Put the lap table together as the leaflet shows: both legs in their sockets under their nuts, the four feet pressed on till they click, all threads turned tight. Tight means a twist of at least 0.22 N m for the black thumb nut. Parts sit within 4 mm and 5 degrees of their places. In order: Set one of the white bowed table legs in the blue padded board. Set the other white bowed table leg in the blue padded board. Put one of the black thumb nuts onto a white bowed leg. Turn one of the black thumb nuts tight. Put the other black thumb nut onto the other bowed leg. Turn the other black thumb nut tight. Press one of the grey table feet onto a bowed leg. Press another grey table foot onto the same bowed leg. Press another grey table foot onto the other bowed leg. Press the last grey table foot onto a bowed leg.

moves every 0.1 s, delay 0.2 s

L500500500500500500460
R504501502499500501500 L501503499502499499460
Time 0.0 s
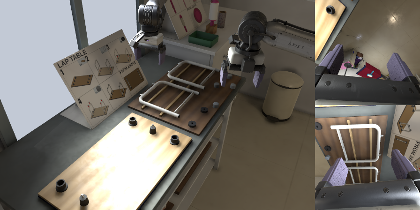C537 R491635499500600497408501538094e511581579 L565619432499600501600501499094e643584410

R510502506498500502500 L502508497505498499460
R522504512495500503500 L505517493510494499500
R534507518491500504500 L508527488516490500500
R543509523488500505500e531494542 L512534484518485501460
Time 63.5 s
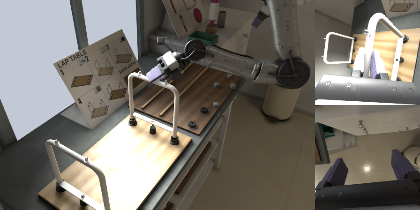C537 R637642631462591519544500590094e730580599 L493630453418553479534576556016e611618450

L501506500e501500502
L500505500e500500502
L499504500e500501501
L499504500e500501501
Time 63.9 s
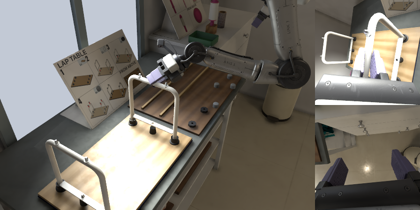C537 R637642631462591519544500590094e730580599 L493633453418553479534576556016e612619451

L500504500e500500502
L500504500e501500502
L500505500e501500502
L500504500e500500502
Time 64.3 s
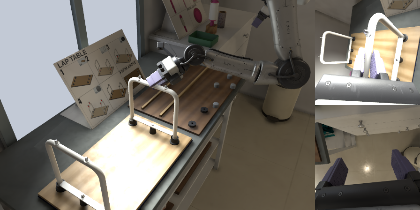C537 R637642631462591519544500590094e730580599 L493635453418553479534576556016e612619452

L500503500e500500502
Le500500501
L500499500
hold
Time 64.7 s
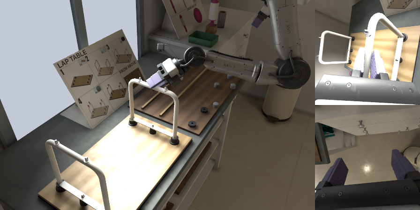C537 R637642631462591519544500590094e730580599 L493636452418553479534576556016e612619452

hold
hold
hold
hold
L500500500500500500527
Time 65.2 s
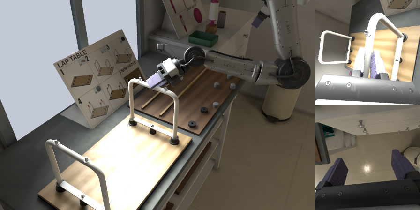C537 R637642631462591519544500590094e730580599 L493636452418553479534576556016e612619452

hold
L499499500
hold
hold
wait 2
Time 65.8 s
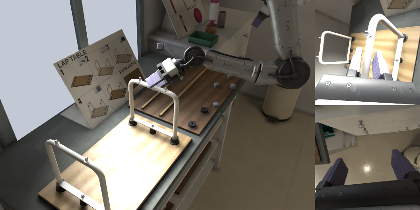C537 R637642631462591519544500590094e730580599 L493636452418553479534576556034e612619452

hold
hold
hold
L504498501500500500508
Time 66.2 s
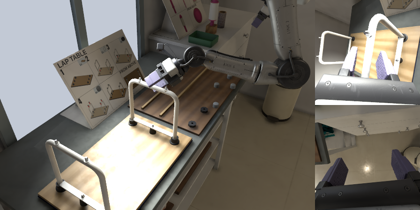C537 R637642631462591519544500590094e730580599 L493636452418553479534576556043e612619452

L509494502
L517490504
L523486505
L524484506498501499500
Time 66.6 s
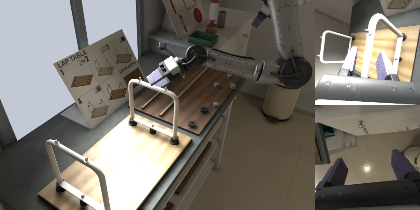C537 R637642631462591519544500590094e730580599 L497633454418553479534576556049e616618453

L519485507496503498500e515492495
L506488509490507496500e498495484
L492493511484512493500
L480496513479517490500
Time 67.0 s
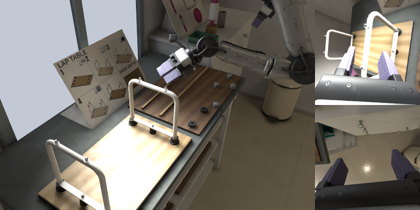C537 R637642631462591519544500590094e730580599 L504627457419554479540578548051e621615451

L474498514477519489500
L473498514476520489500e445494463
L473499514476521489500e442489463
L474499513477522489500
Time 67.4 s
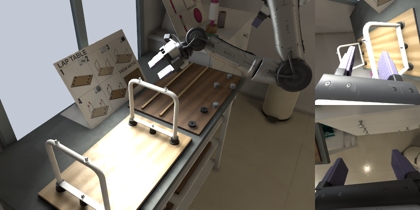C537 R637642631462591519544500590094e730580599 L494626463423561482561579508051e602614436

L477500514478522489500
L490504517479520489500
L505508519480517490500e469489489
L524514522481513490500e484495496
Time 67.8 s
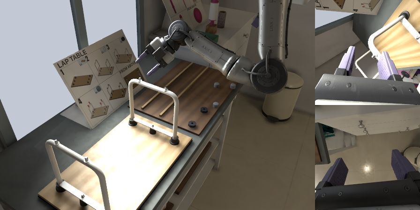C537 R637642631462591519544500590094e730580599 L486626469429568484568563463051e581608424

L537517524482511491500e496501502
L543519525484510491500e503505506
L544521522486509490500e506507508
L543525517489508491500e512506506
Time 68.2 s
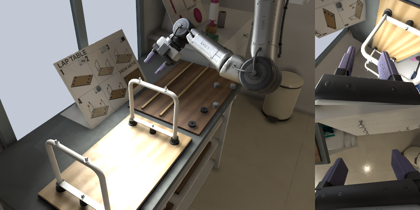C537 R637642631462591519544500590094e730580599 L499633479436573477567539436051e577608424

L544529512491507493500e517504503
L544532508493506495500
L544533505494506495500
L543533504495506495500
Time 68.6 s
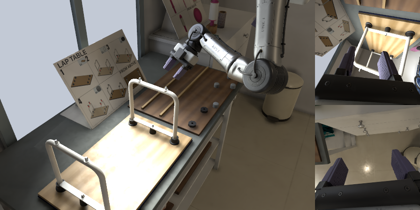C537 R637642631462591519544500590094e730580599 L517645485441576473562522425051e584610426

L543533503495506496500e521498499
L543533503495506496500e519499500
L543533504495506495500e519500503
L543533504495506495500e520501505
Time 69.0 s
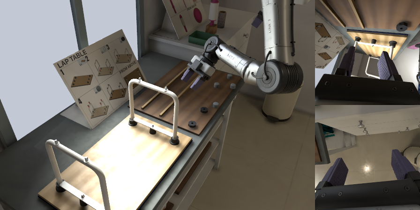C537 R637642631462591519544500590094e730580599 L536659487444578472556512418051e594609426

L542533504495506496500e518501506
L537529503496505496500
L530523503497504496500
L517513502498503498500
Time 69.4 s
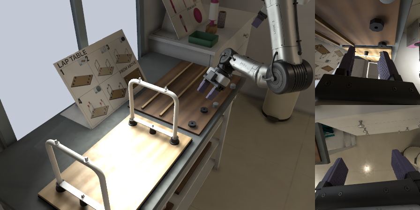C537 R637642631462591519544500590094e730580599 L554673490446579471550502413051e601610429

hold
hold
hold
L496502497500497499500
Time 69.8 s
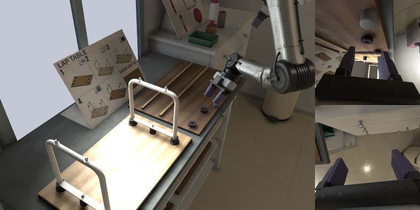C537 R637642631462591519544500590094e730580599 L558677490447580471547500412051e603610430

L490504495500495500500
L482506492500492500500
L479510491501490500500
L483515492501492500500
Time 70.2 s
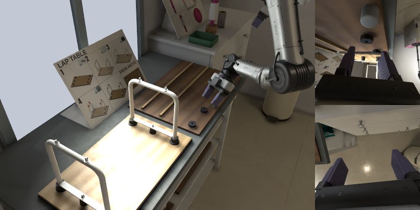C537 R637642631462591519544500590094e730580599 L554678488449580468553500415051e602611431

L490519495500496500500e493505506
L496519497e493505505
L498516498
L499509499
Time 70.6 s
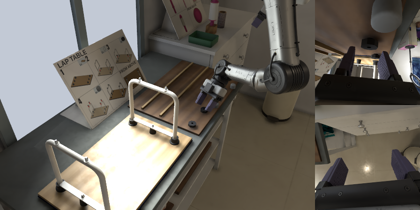C537 R637642631462591519544500590094e730580599 L549686485452580464560500420051e600613434

L500503500
hold
L500500500500500500460
L500500500500500500460
L500500500500500500460
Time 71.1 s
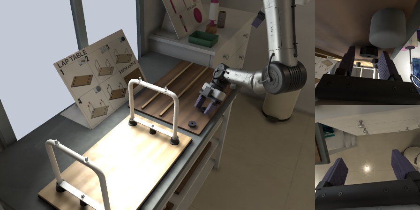C537 R637642631462591519544500590094e730580599 L549688485452580464560500420051e599614435

hold
L500500500500500500460
L500500500500500500463
hold
hold
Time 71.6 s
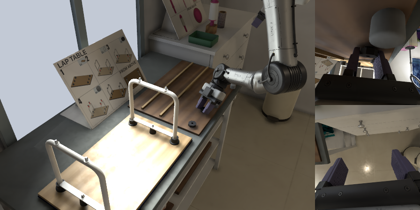C537 R637642631462591519544500590094e730580599 L549688485452580464560500420031e599614435

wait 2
L500495500
L500489500
L498481499500499500500
L494475498500498500500
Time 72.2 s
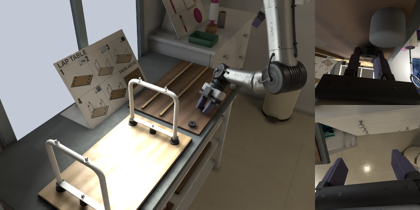C537 R637642631462591519544500590094e730580599 L549687485452580464560500420031e600613434

L484475493500494499500
L472480488500489499500e488500497
L460486483500486500500e481503501
L454491479500485500500e479504503
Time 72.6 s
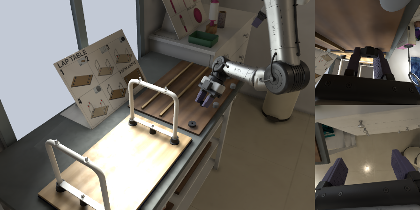C537 R637642631462591519544500590094e730580599 L544677483455581462565500424031e598612432

L453494476500486500500e478504503
L453496474499487501500e476503503
L453497473499488501500e474502503
L453499474500490500500e473501503
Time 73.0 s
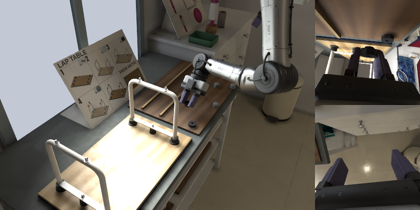C537 R637642631462591519544500590094e730580599 L525673473464581453579500439031e588614432

L455500474500492500500e474500502
L458501474500494500500e475499501
L466503473500496500500e480496497
L473504473e485494494
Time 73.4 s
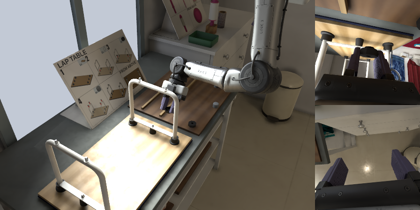C537 R637642631462591519544500590094e730580599 L506673461471580448587500451031e577614433

L481504476e490494493
L488504480e494495494
L495502488e498497496
Le499499499
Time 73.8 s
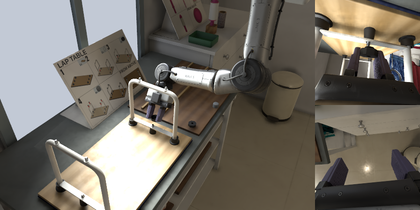C537 R637642631462591519544500590094e730580599 L495675450472580447588500453031e572612430

L500500501
hold
hold
L500500500500499500500
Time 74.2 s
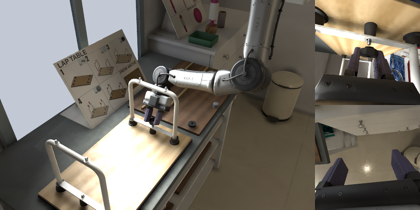C537 R637642631462591519544500590094e730580599 L494675448472580447588500453031e572611430

L500501500
L500502500
L500503500
L500503500
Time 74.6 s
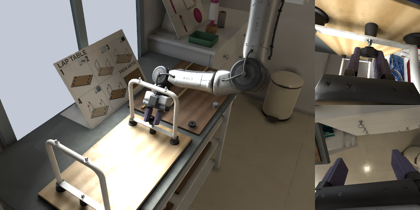C537 R637642631462591519544500590094e730580599 L494676448473580447589500454031e572612430

L500503500
L500503500
L500504501
L500504501
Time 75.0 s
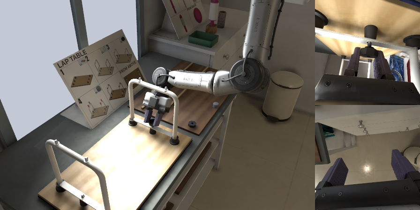C537 R637642631462591519544500590094e730580599 L494677448473580447589500454031e572612431

L500504500
L500500500
hold
hold
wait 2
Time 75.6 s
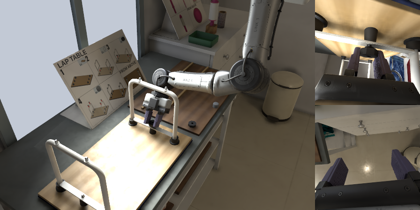C537 R637642631462591519544500590094e730580599 L494678448473580447589500454031e572612431

hold
L500500501500507500500
L499501501500515500500
L499501501500518500500
L499501502500517500500
L499501502500517500500
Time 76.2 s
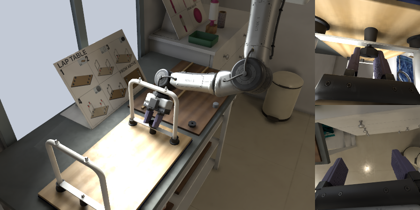C537 R637642631462591519544500590094e730580599 L494678448464580452580500440031e573609427

L499501502500516500510
L500501501500510500505
L501501500500504500500
L501501500
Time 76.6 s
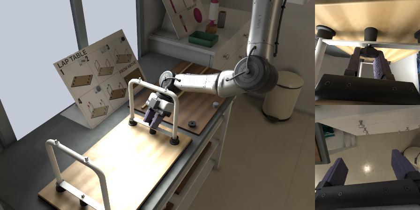C537 R637642631462591519544500590094e730580599 L493678449455580461565500424031e573606422

hold
L501500502497500503500e501502502
L502501504495500506500
L493502499496500505500
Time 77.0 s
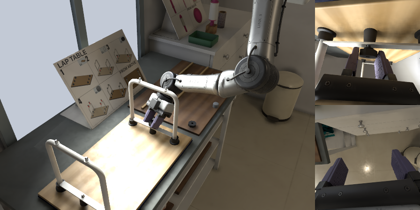C537 R637642631462591519544500590094e730580599 L493678449453579460565500424036e573606422

L483501491
L485499488
L498498493
L518500507
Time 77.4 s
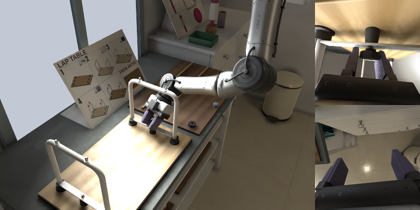C537 R637642631462591519544500590094e730580599 L490679446450575457565499424036e571606423

L529501518e516503500
L520501518
L502501509
L481500494500498500500
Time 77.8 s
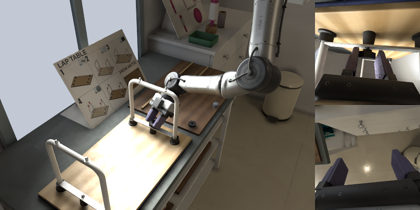C537 R637642631462591519544500590094e730580599 L497679451450575457565500424036e576607424

L473500482500497500500
L480499482501498500500
L496498490
L516499506e509499497
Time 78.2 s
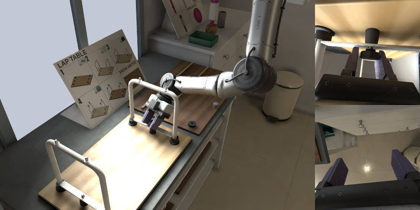C537 R637642631462591519544500590094e730580599 L490679446452575456567500426036e572607424

L528501518e515504502
L520502519e510505505
L503501510
L482499493499498501500
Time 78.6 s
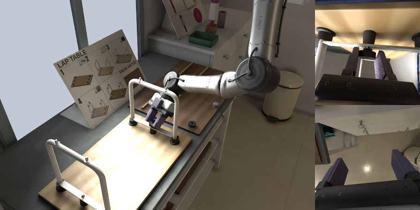C537 R637642631462591519544500590094e730580599 L497679451452576456567500426036e576608424

L473499481500496500500
L480499482
L496499491
L516500506
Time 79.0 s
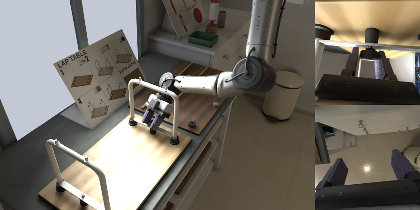C537 R637642631462591519544500590094e730580599 L490679446453576454570500428036e572608425

L527501518e514504502
L518501518
L501500509
L484500493499498500500
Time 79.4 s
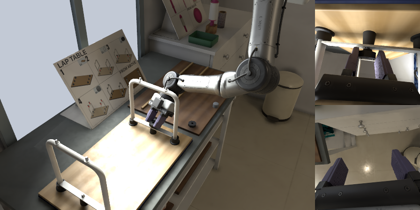C537 R637642631462591519544500590094e730580599 L497679451453576454570500428036e576609425

L474500482500496501500
L481499483
L497499491
L515500507e508499497
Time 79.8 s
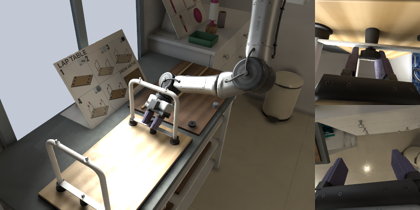C537 R637642631462591519544500590094e730580599 L490679446455575452572500431036e572609426

L525501519
L517501518
L501500509
L484500493499498499500
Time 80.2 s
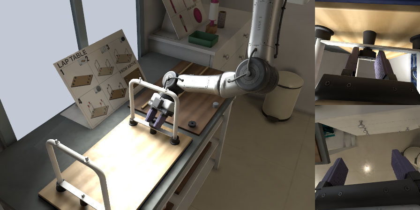C537 R637642631462591519544500590094e730580599 L497679451454575453572500431036e576610427

L475499481500497500500
L483499482500498500500
L497498491
L515500507e508500497
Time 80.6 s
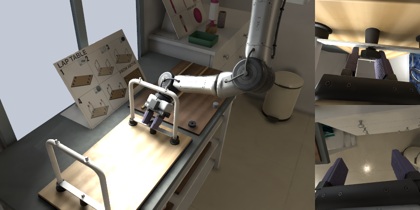C537 R637642631462591519544500590094e730580599 L491679446456575451574500433036e572609427

L524501519e512504502
L516501518
L501501509500499500500
L485500493500498500500
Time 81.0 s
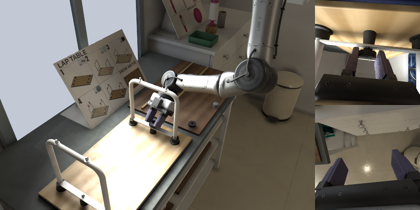C537 R637642631462591519544500590094e730580599 L497679451456575451574500433036e575610428

L477499481500497500500
L484499481
L498499491
L514500507
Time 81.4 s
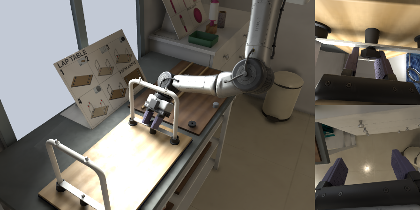C537 R637642631462591519544500590094e730580599 L491679446458575449577499436036e572610428

L522500518e511503503
L515501516
L503501507
L497500501
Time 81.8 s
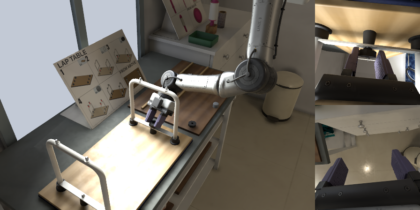C537 R637642631462591519544500590094e730580599 L497678451458575450576500435036e575611428

hold
hold
hold
hold
hold
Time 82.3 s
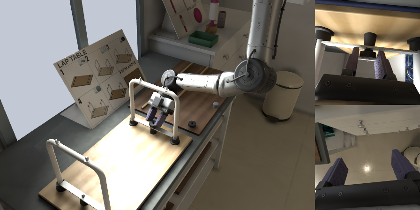C537 R637642631462591519544500590094e730580599 L496679451458575450576499436036e575611429

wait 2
L488500491
L480499483
L486499484
L499499493
L515500507
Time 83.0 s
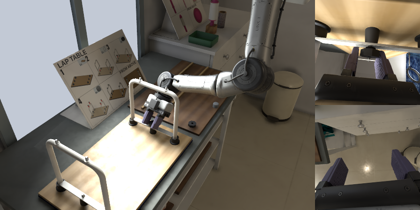C537 R637642631462591519544500590094e730580599 L491678446458575449576500436036e572610428

L523501518e512504503
L514501518500499500500e505505505
L501501509
L485500494
